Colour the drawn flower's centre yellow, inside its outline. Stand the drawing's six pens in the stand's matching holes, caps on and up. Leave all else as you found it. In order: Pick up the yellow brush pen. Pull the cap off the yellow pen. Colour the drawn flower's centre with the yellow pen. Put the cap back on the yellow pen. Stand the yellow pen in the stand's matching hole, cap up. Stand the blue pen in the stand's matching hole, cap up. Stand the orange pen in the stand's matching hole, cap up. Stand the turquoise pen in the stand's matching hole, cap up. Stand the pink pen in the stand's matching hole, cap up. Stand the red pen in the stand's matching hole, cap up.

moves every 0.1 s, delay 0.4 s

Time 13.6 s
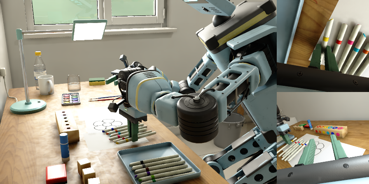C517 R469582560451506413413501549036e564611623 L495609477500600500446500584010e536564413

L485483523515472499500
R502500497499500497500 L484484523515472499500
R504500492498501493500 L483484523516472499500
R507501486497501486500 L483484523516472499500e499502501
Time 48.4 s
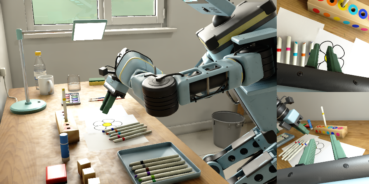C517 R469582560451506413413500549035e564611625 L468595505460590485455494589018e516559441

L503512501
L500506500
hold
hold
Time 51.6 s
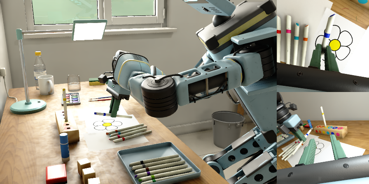C517 R469582560451506413413500549035e564610625 L473599509470595488453496588010e515559444

L478478508489505526500e495487511
L478480508489505526500
L478482508490505526500
L479484508490505526500
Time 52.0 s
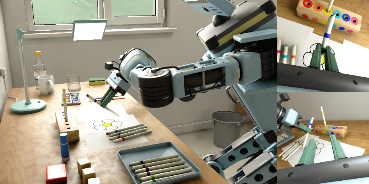C517 R469582560451506413413500549035e564610625 L463589512435573479461493592010e512554448

L481486509490505525500
L483487508491505523500
L488490506493504517500
L492493504496502511500
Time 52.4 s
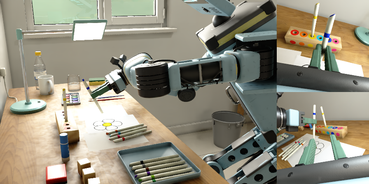C517 R469582560451506413413500549035e564611625 L453580515411539475471495595010e510550453

L496497503498501506500
L499499501
hold
hold
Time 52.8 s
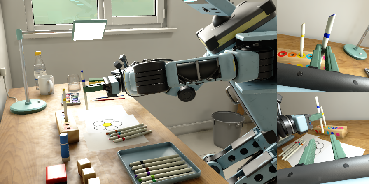C517 R469582560451506413413500549035e564611625 L446575518403506478478499598010e510550457

L493501498
L484502496500500499500
L476503494
L470504493501500498500e500498500
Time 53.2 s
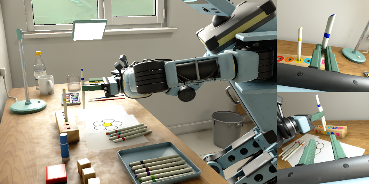C517 R469582560451506413413500549035e564611625 L445574519402500479479500598010e509551458

L469504493e499497504
L471503494
L479504496500500499500
L487505497
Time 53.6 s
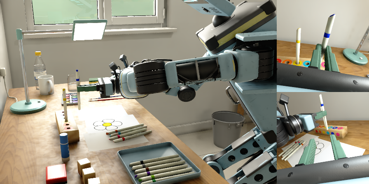C517 R469582560451506413413500549035e564611625 L439575518402501479479500598010e509551458

L494506499
L498507500
L500511500
L500514500
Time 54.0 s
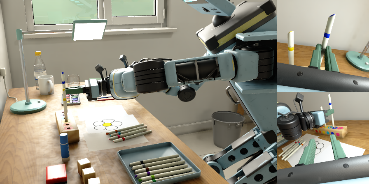C517 R469582560451506413413500549035e564611625 L427576515402503478478500598010e509550460

L500517500
L500516500
L500513500
L500508500
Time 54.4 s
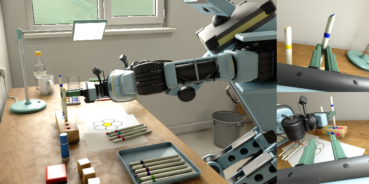C517 R469582560451506413413500549035e564611625 L425580515402503479479500598010e509552461

hold
hold
hold
hold
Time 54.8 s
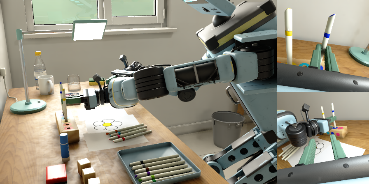C517 R469582560451506413413500549035e564611625 L425586515402503479478500598010e510556462

hold
hold
hold
hold
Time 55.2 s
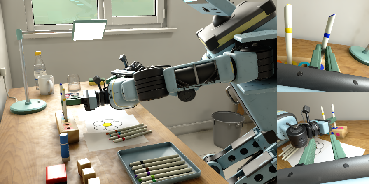C517 R469582560451506413413500549035e564611625 L425587515402503479479500598010e510557462

hold
hold
hold
hold
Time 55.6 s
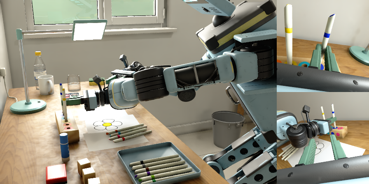C517 R469582560451506413413500549035e564611625 L425587515402503479479500598010e510557462

hold
L500500500500500500514
hold
hold
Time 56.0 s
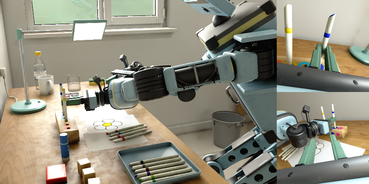C517 R469582560451506413413500549035e564611625 L425587515402503479479500598010e510557462

hold
hold
hold
hold
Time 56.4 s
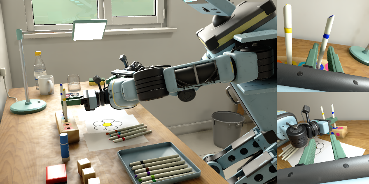C517 R469582560451506413413500549035e564611625 L425587515402503479479500598022e510557462

hold
hold
hold
hold
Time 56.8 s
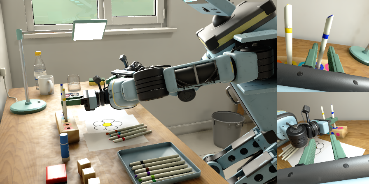C517 R469582560451506413413500549035e564611625 L425587515402503479479500598024e510557462

hold
hold
L506500501
L512499502500500499500
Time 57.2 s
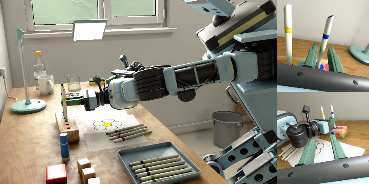C517 R469582560451506413413500549035e564611625 L425587515402503479479500598024e510557462

L520498504502500495500
L527496505504498490500
L532496505508496481500e499487493
L534498505511494473497
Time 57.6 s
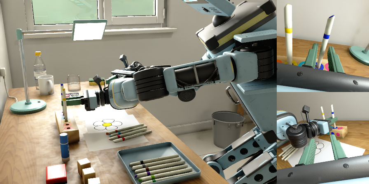C517 R469582560451506413413500549035e564611625 L426587515402503478478500598024e510557462

L537502500513493468500
L541509494513493466500
L543514487514493465500
L545519483514493465500
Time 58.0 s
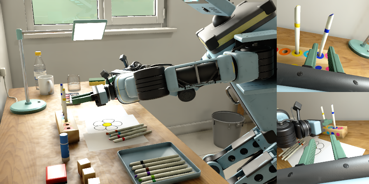C517 R469582560451506413413500549035e564611625 L437586517405520477476497597024e510554459

L547520481514493465500
L548520481514492464497
L547519481514492465500e511511474
L544518483513493468500
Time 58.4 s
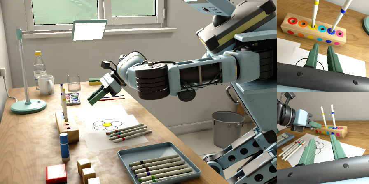C517 R469582560451506413413500549035e564610625 L454589515428566477464493593021e511552452

L534518487510495475500
L524519491507496482500
L512517495504498490500
L504512498
